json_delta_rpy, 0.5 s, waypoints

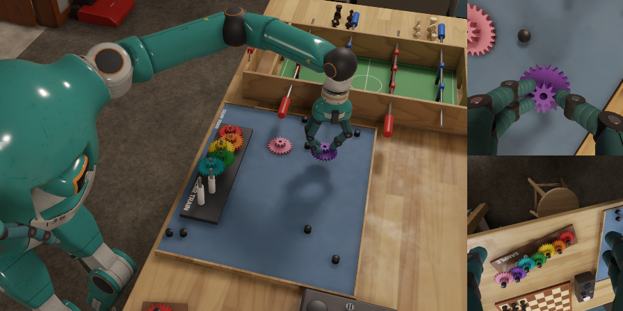R 333 -250 251, 16 23 -96, -17 96 20, 126, tips 0 -75 146, 12 74 147, -12 74 147. L 551 458 76, 0 0 -100, 84 54 -1, 19, tips 0 19 146, 12 -18 146, -12 -18 147. Base. Camera 855 -462 952, -38 61 -70, 85 53 0

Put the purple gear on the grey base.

{"right": {"position": {"x": 0.0, "y": -0.1, "z": 0.0}}, "left": {"position": {"x": -111.0, "y": -148.9, "z": 53.5}, "rotation": {"roll": 0.2, "pitch": 0.3, "yaw": -11.4}, "grip": 0.04, "thumb": {"thumb_x": 0.0, "thumb_y": -6.5, "thumb_z": -2.6}, "index": {"index_x": 0.0, "index_y": 4.1, "index_z": -1.1}, "middle": {"middle_x": 0.0, "middle_y": 4.4, "middle_z": -1.7}}, "base": {"forward": 0.0, "left": 0.1, "turn_left": 0.0}}
